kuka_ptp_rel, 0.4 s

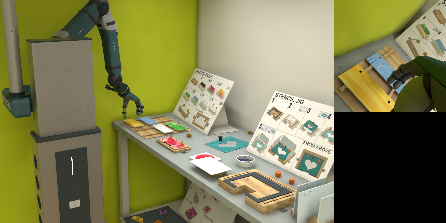R joints 77 42 131 -30 5, 178 -435 68, 5 1 -100, 15 -99 0, 68, tips 15 6 124, 21 88 126, 4 88 125. Torso joints 696. Base. Camera -1748 465 683, 83 -48 -27, -50 -87 0

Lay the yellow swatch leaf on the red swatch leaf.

PTP_REL {A1 -0.88, A2 2.09, A3 -2.17, A4 0.15, A5 0.30}
GRIP(67.4)
